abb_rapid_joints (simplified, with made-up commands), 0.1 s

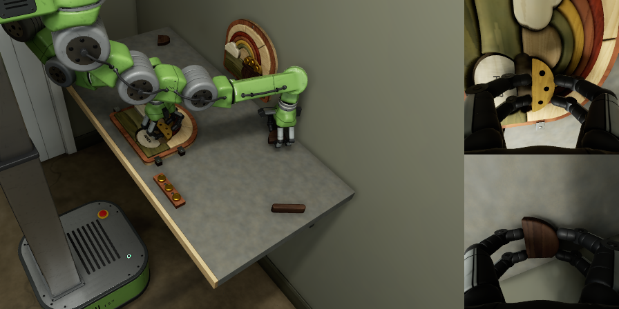R joints 15 41 16 35 147 111 63, 648 -336 22, 3 4 -100, 41 91 5, 43, tips 18 -30 132, 18 28 130, -18 28 130, -18 -29 130. L joints -56 -11 39 83 121 135 4, 333 -116 21, 16 0 -99, 99 2 16, 30, tips 18 24 130, 18 -22 130, -18 -22 131, -18 23 131. Torso joints 760. Base. Camera -167 -1005 984, 47 51 -72, 80 -59 10
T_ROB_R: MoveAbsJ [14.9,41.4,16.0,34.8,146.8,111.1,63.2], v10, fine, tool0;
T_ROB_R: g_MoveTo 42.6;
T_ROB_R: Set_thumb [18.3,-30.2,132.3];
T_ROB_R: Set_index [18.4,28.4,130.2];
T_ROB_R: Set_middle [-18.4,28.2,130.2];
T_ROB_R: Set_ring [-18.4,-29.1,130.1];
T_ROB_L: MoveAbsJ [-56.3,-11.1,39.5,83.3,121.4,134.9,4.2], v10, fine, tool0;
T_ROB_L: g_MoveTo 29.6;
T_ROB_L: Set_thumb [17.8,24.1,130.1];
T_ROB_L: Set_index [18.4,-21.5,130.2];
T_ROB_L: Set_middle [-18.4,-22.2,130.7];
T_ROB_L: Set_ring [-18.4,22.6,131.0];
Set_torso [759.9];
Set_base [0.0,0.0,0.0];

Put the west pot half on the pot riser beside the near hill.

T_ROB_R: MoveAbsJ [14.6,36.5,20.9,38.3,145.0,116.4,60.5], v200, fine, tool0;
T_ROB_R: g_MoveTo 28.1;
T_ROB_R: Set_thumb [18.3,-25.2,131.2];
T_ROB_R: Set_index [18.4,18.4,126.2];
T_ROB_R: Set_middle [-18.4,17.6,126.4];
T_ROB_R: Set_ring [-18.4,-18.3,126.1];
T_ROB_L: MoveAbsJ [-55.9,-11.1,40.2,82.9,120.9,136.1,3.0], v30, fine, tool0;
T_ROB_L: g_MoveTo 34.3;
T_ROB_L: Set_thumb [17.8,26.5,130.3];
T_ROB_L: Set_index [18.4,-23.9,130.2];
T_ROB_L: Set_middle [-18.4,-24.6,130.7];
T_ROB_L: Set_ring [-18.4,25.2,131.1];
Set_base [-0.1,0.0,0.0];
